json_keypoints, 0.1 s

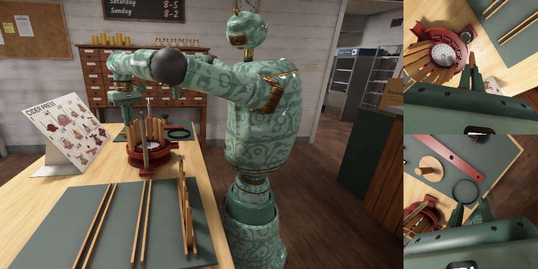R 420 -309 230, 0 1 -100, -59 -81 -1, 34. L 552 154 211, -1 1 -100, 66 75 0, 6. Base. Camera 271 875 442, 0 -93 -36, -100 -1 2
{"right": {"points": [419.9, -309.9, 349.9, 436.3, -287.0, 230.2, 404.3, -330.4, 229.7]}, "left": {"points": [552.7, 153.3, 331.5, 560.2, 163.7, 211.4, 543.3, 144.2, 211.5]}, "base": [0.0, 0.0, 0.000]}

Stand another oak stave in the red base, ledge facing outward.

{"right": {"points": [419.8, -309.8, 350.0, 436.2, -286.7, 230.3, 404.2, -330.2, 229.7]}, "left": {"points": [558.4, 113.1, 326.9, 565.9, 119.7, 206.9, 550.7, 106.7, 206.9]}, "base": [0.0, 0.1, 0.000]}
